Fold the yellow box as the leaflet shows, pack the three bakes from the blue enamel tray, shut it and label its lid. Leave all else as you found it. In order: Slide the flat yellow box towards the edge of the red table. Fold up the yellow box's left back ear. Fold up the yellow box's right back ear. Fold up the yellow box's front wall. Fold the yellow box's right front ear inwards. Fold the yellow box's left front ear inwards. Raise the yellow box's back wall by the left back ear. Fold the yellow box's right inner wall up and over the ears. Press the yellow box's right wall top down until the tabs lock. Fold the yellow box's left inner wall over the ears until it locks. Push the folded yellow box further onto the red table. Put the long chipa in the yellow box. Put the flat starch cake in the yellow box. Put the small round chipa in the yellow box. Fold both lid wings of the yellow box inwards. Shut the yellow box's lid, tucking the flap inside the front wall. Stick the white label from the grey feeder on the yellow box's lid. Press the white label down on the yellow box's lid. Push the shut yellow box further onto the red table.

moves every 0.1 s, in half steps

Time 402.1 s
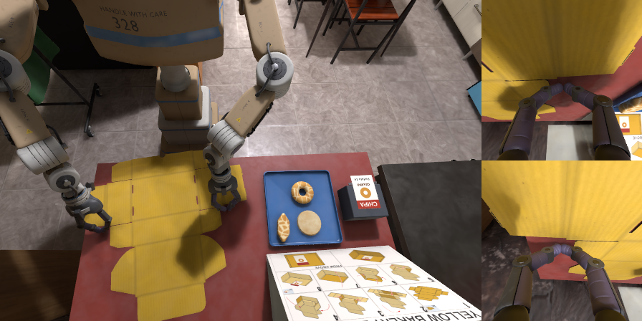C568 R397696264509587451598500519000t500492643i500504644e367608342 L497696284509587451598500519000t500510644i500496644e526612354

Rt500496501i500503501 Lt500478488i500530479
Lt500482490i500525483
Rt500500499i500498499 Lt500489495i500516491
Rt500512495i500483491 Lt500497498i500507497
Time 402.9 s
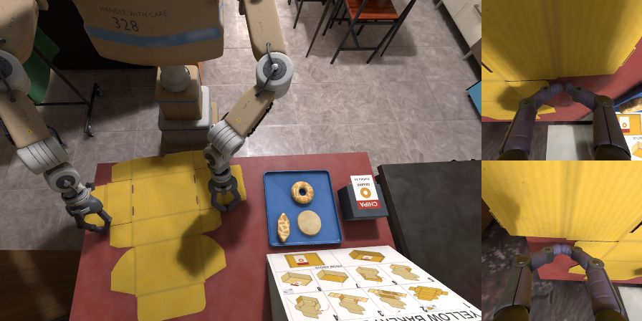C568 R397696264509587451598500519000t500493643i500503644e367608342 L497696283509587451598500519001t500512644i500494645e526612354

Rt500497501i500501501 L500502503t500487494i500518489
Rt500496501i500503502 Lt500478489i500530480
Lt500481490i500526483
Rt500502499i500498499 Lt500479489i500529481
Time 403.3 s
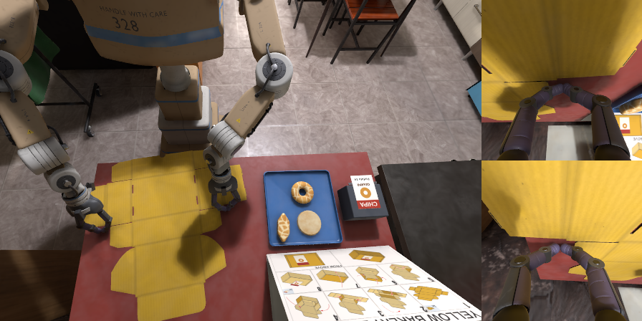C568 R397696264509587451598500519000t500489644i500505645e368608342 L497696283509587451598500519000t500508643i500497643e526612354

Rt500513494i500483490
Rt500522489i500471480 Li500530481
Rt500519490i500474482 Lt500480489
Rt500511494i500483489 Li500531480
Rt500504498i500491496 Lt500479489
Rt500497501i500501501 Li500531479
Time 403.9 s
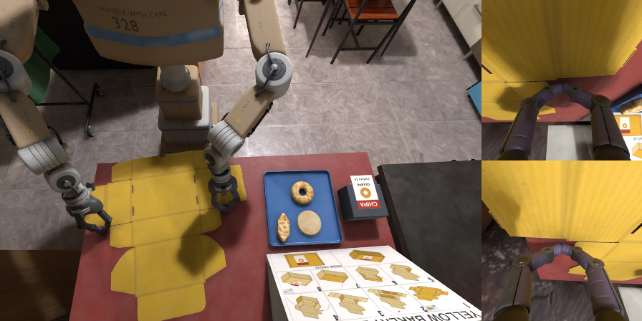C568 R397696264509587451598500519000t500493642i500504644e368608342 L497696283509587451598500519000t500507643i500497644e526612354

Rt500496501i500503501 Lt500478489
Ri500503501
Rt500502499i500496498
Rt500513494i500481489 Li500532478
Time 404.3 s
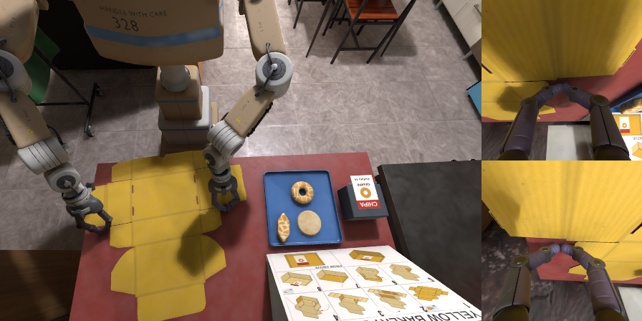C568 R397696264509587451598500519000t500489643i500506645e368608342 L497696284509587451598500519000t500507644i500497645e526612354

Rt500522488i500470479 L500500503
Rt500519490i500474483
Rt500511494i500483490
Rt500504498i500492496
Rt500497501i500502501 Lt500481489i500529480
